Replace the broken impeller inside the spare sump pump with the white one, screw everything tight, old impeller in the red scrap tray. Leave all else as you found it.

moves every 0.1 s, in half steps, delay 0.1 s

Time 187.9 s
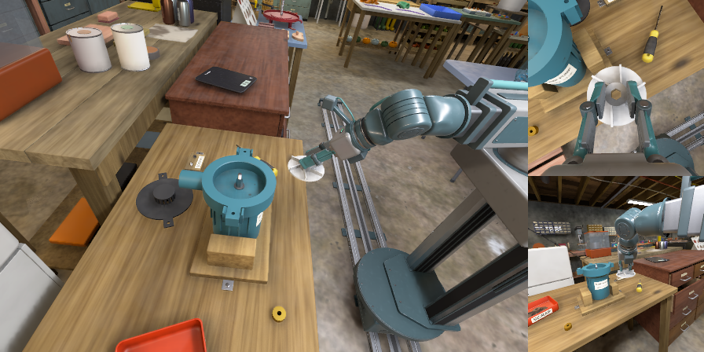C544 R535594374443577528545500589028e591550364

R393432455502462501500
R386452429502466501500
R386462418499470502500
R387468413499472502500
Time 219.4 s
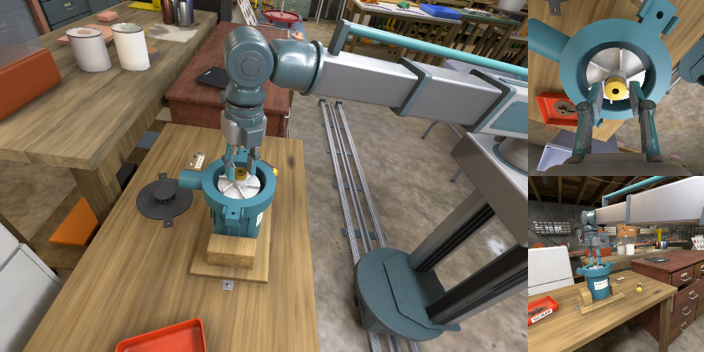C544 R496593351500600500576500565036e520539355

R500500500500348500500
R500500500499374502500
R500500500499420502500
hold
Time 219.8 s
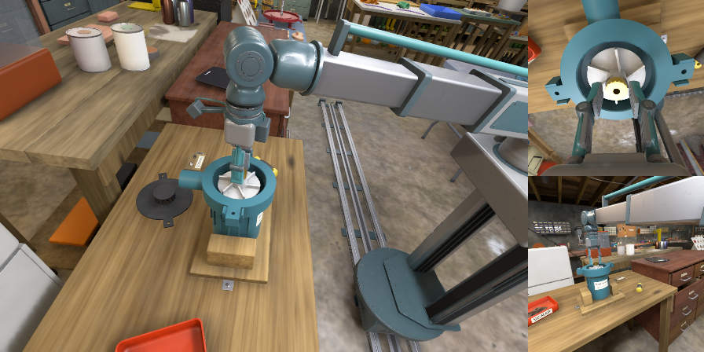C544 R496593351500600500510500599036e521539355

hold
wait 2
R500500500500500500464
hold
hold
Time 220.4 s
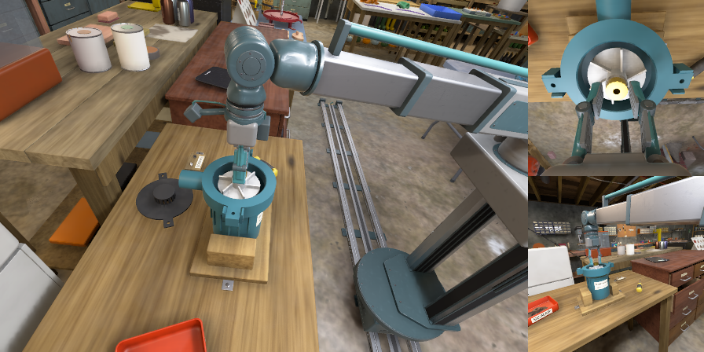C544 R496593351500600500506500600036e521539355

hold
hold
hold
R500500500500508500500
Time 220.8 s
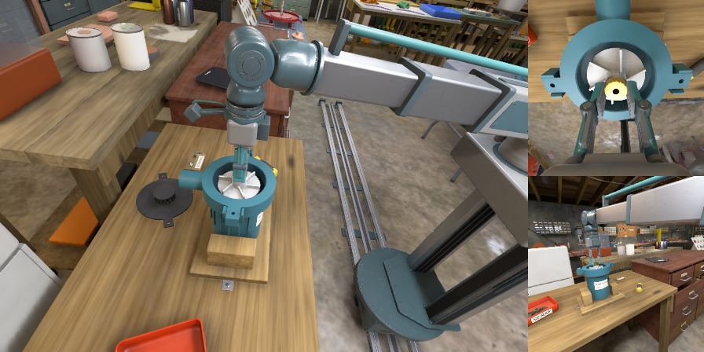C544 R496593351500600500506500600028e521539355

R500500500500550500500
R500500500500598500500
R500500500500634500500
R500500500500648500500
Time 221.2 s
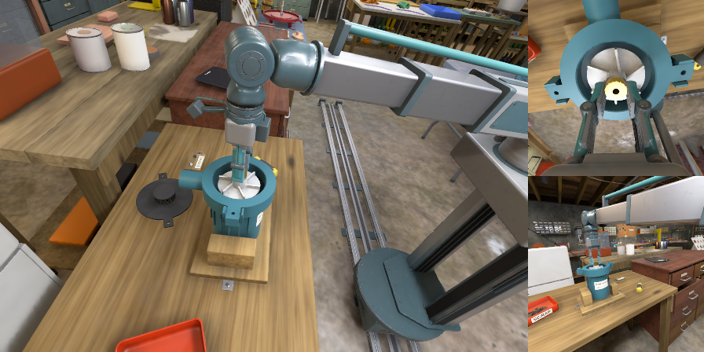C544 R496593351500600500539500592028e521539355

R500500500500652500500
R500500500500654500500
R500500500498654499500
R502500501498648499500
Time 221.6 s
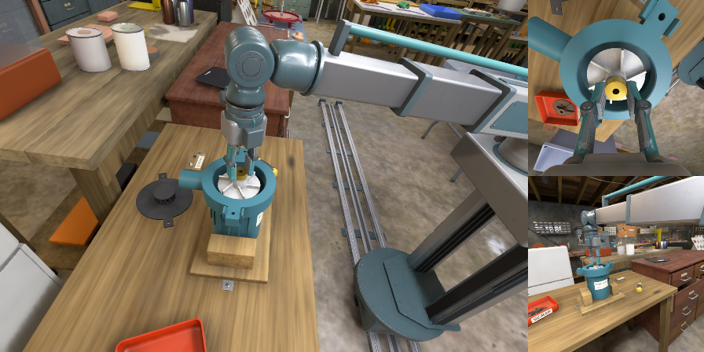C544 R496593351500600500592500539028e521539355

R502500501500620500500
R502500501500588500500
R502500501500564500500
R502500501500554500500
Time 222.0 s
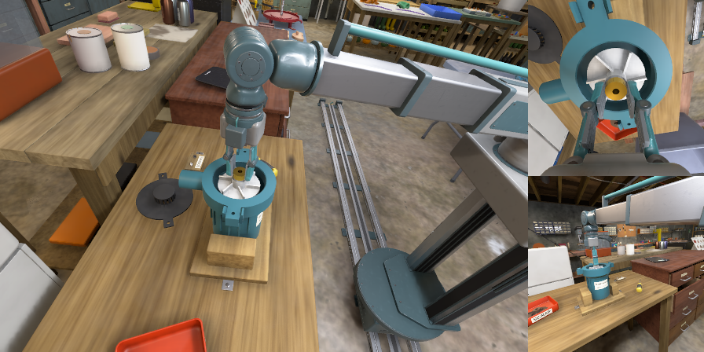C544 R496593351500600500593500462028e520539355

R502500501500552500500
R502500501500556500500
R502500501500584500500
R503500499500610500500
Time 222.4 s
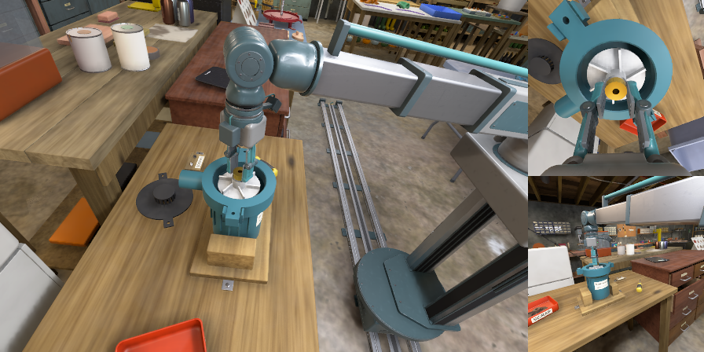C544 R496593351500600500576500435028e520539355

R503500499500608500500
R503500499498584499500
R503500499500562500500
R503500499500554500500
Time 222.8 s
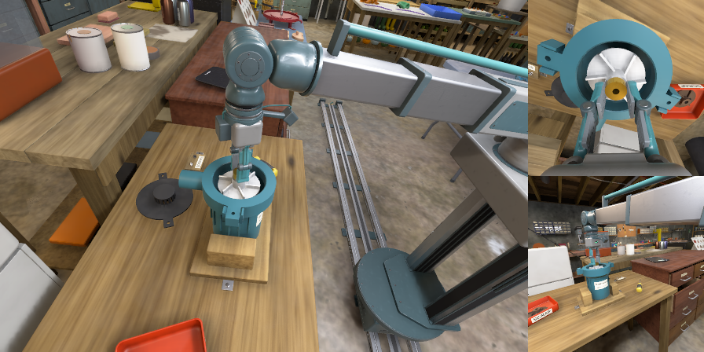C544 R496593351500600500528500404028e520539355

R503500499500552500500
R503500499500552500500
R503500499500550500500
R503500499500550500500
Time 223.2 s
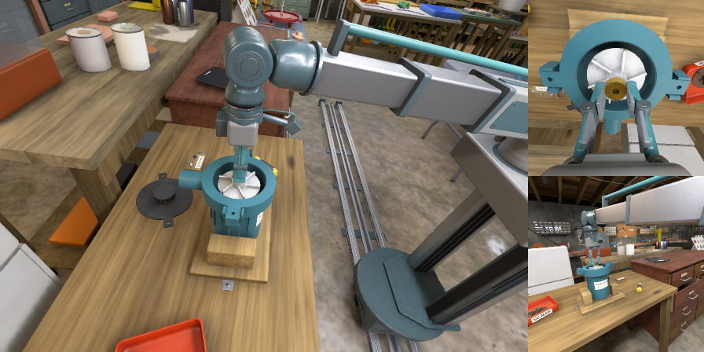C544 R496593351500600500497500400028e520539355

R503500499500550500500
R503500499500550500500
R503500499500550500500
R504500498500556500500
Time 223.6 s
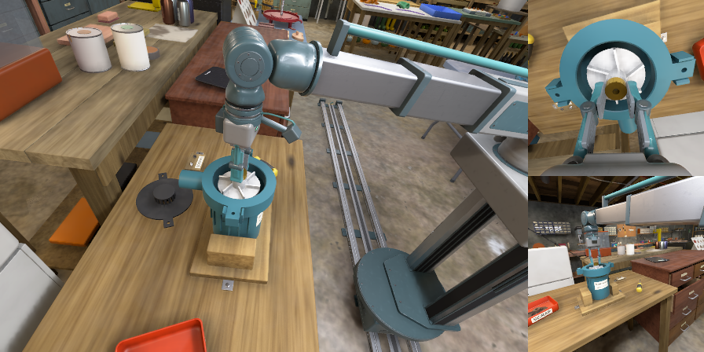C544 R496593351500600500468500405028e520539355

R504500498500584500500
R504500498500616500500
R504500498500640500500
R504500498500644500500
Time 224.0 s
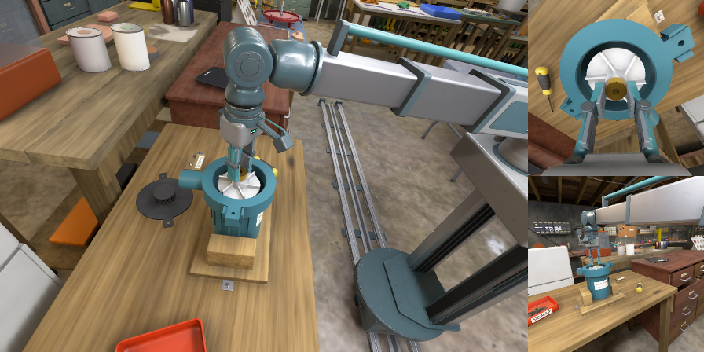C544 R496593351500600500425500434028e520539355

R504500498500618500500
R502500497500588500500
R502500497500564500500
R502500497500554500500
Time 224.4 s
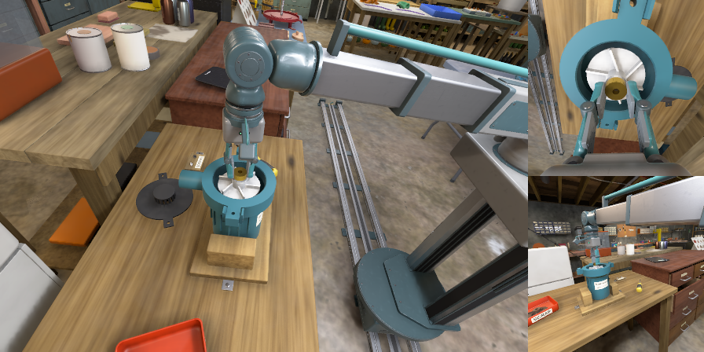C544 R496593351500600500400500494028e520539355

R502500497500550500500
R502500497500556500500
R502500497500584500500
R501500498500616500500
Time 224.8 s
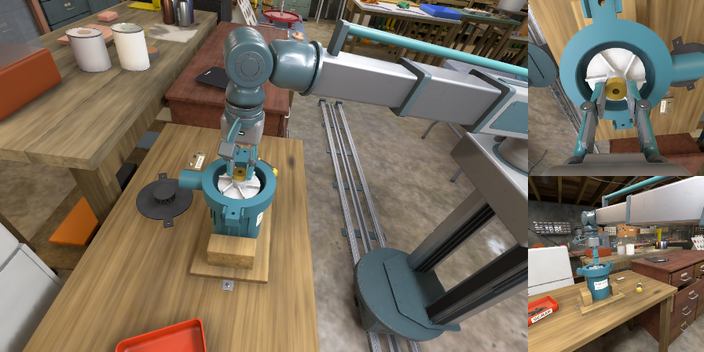C544 R496593351500600500403500526028e520539355

R501500498500640500500
R501500498500640500500
R501500498500602500500
R501500498500556500500
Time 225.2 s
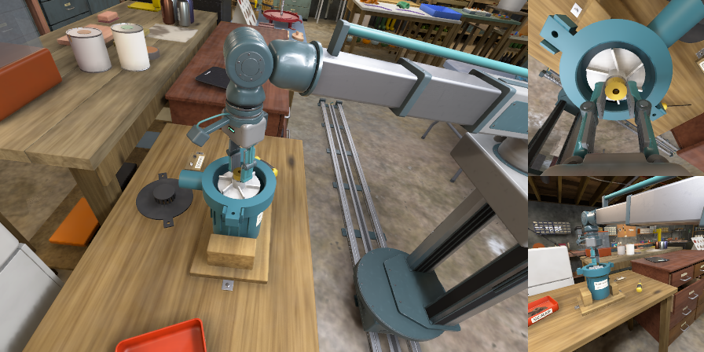C544 R496593351500600500441500581028e520539355

hold
hold
hold
hold
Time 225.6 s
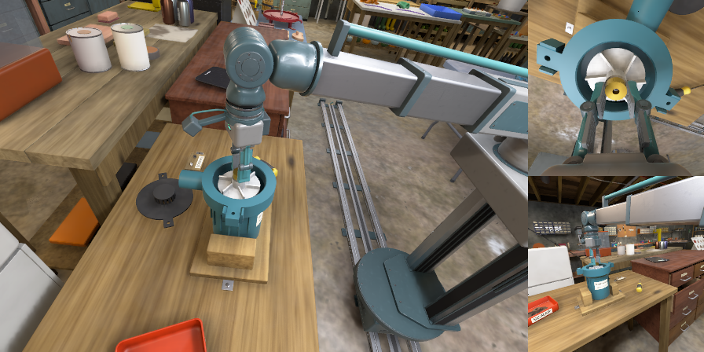C544 R496593351500600500462500593028e520539355

R501500498500500500510
R501500498500500500508
hold
hold
R499500502500472500500
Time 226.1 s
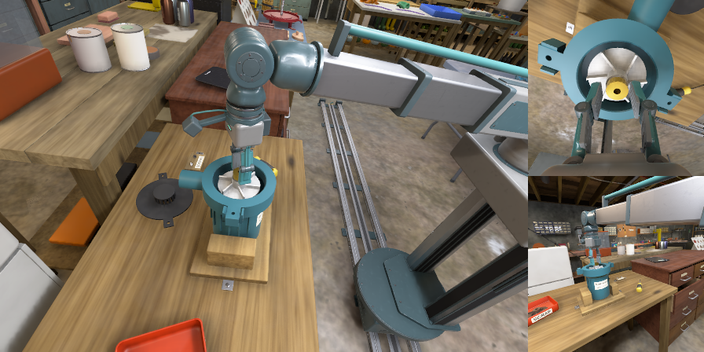C544 R496593351500600500462500593036e521539355

R500500500500424500500
R500500500500380500500
R500500500500358500500
R500500500500350500500
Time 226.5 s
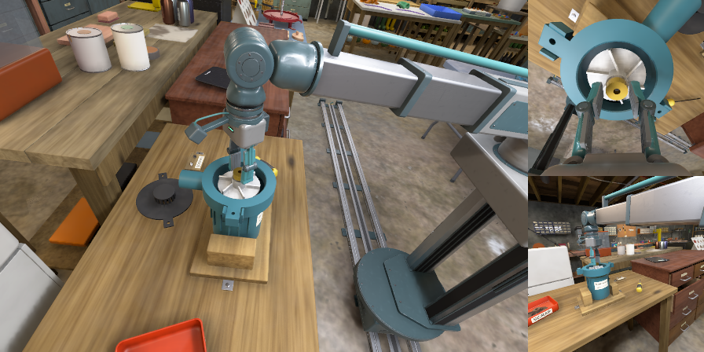C544 R496593351500600500433500574036e521539355

R500500500500348500500
R500500500500346500500
R500500500500346500500
R500500500500346500500
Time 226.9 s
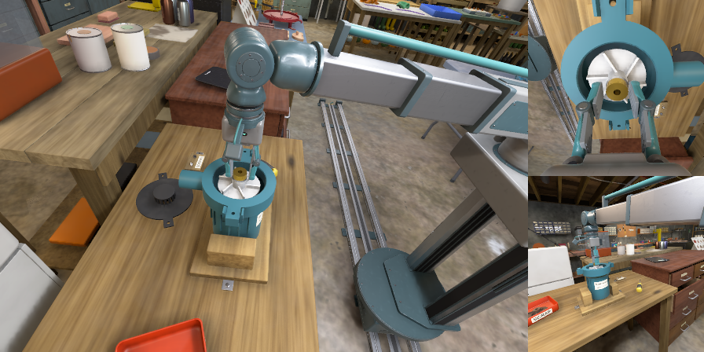C544 R496593351500600500400500496036e521539355

R500500500500348500500
R498500499500348500500
R500500500500348500500
R500500500500346500500
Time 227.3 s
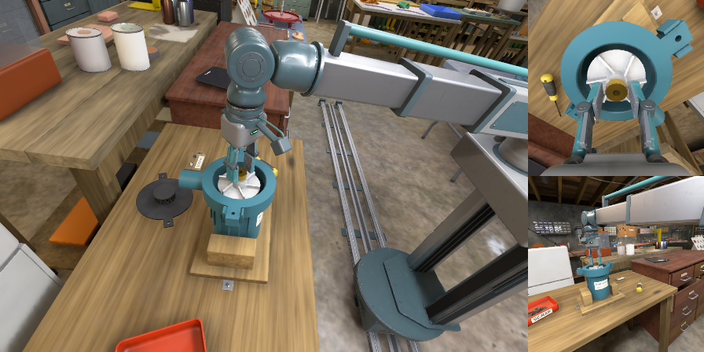C544 R496593351500600500450500413036e521539355

R500500500500346500500
R500500500500346500500
R500500500500348500500
R500500500500348500500
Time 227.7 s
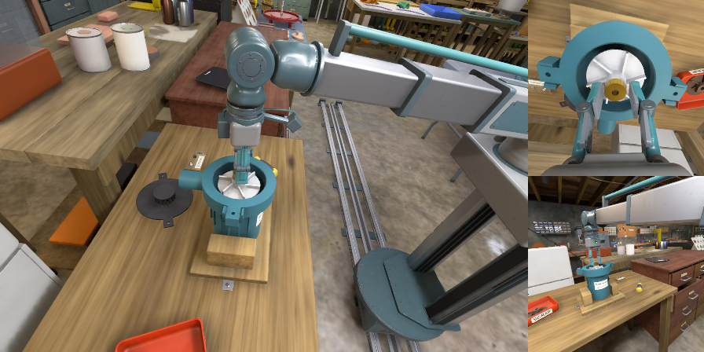C544 R496593351500600500537500407036e521539355

R500500500500346500500
R500500500500346500500
R500500500500346500500
R500500500500348500500
